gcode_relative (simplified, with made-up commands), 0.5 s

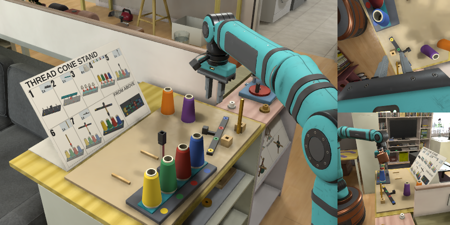R 728 -157 227, 0 1 -100, 95 30 0, 32. Camera -101 484 820, 73 -42 -53, -50 -87 0

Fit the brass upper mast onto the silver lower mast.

G91 G1 X24.2 Y-108.0 Z-19.0 A0.0 B-0.1 C-2.1 S32.0
